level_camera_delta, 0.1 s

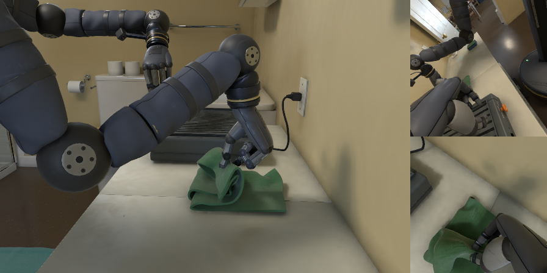R 62 248 605, -46 88 13, 88 47 -7, 3, tips 11 26 125, 18 43 123, 6 45 63, -10 43 56, -22 42 51. L -135 152 862, 7 100 -4, -4 4 100, 11, tips 15 -28 124, 15 -66 126, 6 -43 74, -10 -41 66, -21 -39 59. Camera 314, 0 29 96, 100 -1 0

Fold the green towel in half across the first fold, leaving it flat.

R474472503498501483497t507540484i506474483m500500500r500500500l500500500 L499500500500500500501t500500500i500500500m500500500r500500500l500500500
